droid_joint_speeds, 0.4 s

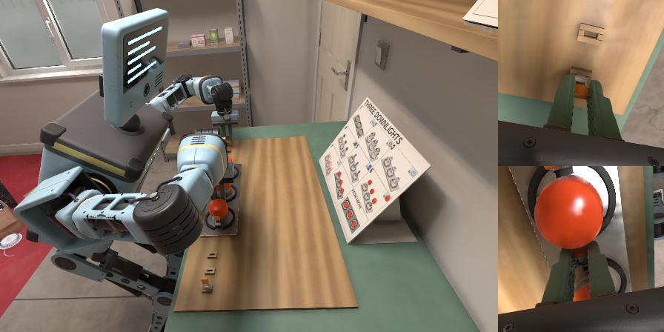R joints 144 28 -95 120 107 -86 1, 399 -78 74, 0 -1 -100, -100 0 0, 15. L joints 141 78 -96 130 -80 96 -37, 387 346 55, -1 0 -100, -100 0 1, 15. Torso joints 287. Base. Camera 552 -723 643, -6 82 -57, 100 2 -8

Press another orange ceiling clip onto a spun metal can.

[-0.03, 0.00, -0.02, 0.01, -0.05, 0.02, -0.01, 1.00, 0.00, -0.01, 0.00, -0.01, 0.00, 0.00, 0.00, 1.00, -0.001, 0.000, 0.000, 0.000]
